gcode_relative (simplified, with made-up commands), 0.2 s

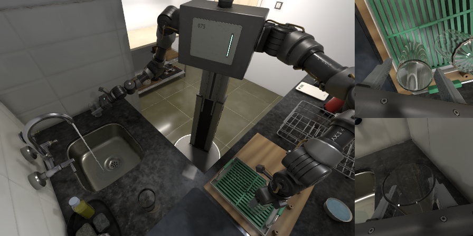R 439 -636 904, 77 -51 -39, -56 -83 0, 59. L 530 421 960, 0 0 -100, -64 77 0, 79. Base. Camera 876 198 1637, -63 -31 -72, -46 89 3

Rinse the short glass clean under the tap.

T1 G91 G1 X1.3 Y1.8 Z12.0 A-0.1 B0.1 C0.2 S49.9
T2 G91 G1 X0.2 Y-0.6 Z12.8
